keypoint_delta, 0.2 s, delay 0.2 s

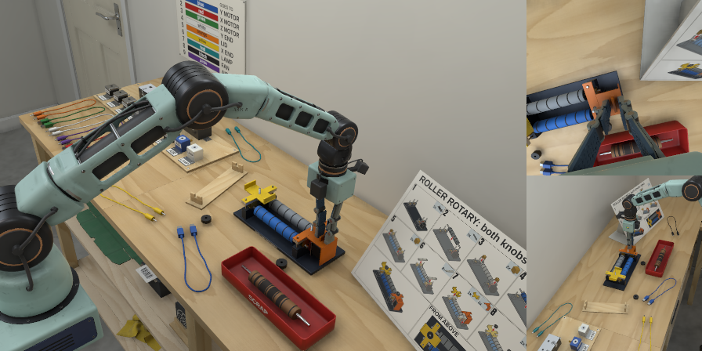R 166 796 941, 0 100 0, 66 0 -76, 19. Base. Camera 888, 1 56 83, 100 -2 0

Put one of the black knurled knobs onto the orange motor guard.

R499484500497501503502501496 B500500500
